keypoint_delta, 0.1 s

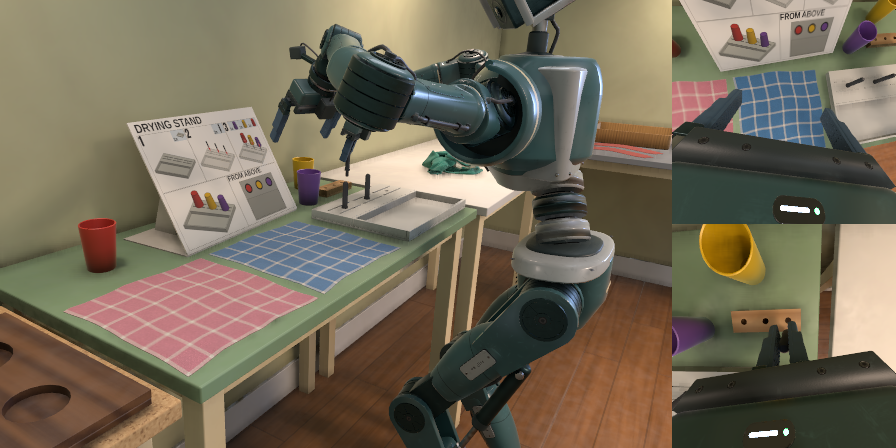R 39 332 1676, -31 94 13, 39 0 92, 13. L -64 174 1111, -35 81 47, 80 0 60, 110. Base. Camera 436, 1 31 95, 100 -3 0

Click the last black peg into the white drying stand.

R539492472504500512495500488 L500500500 B500500500
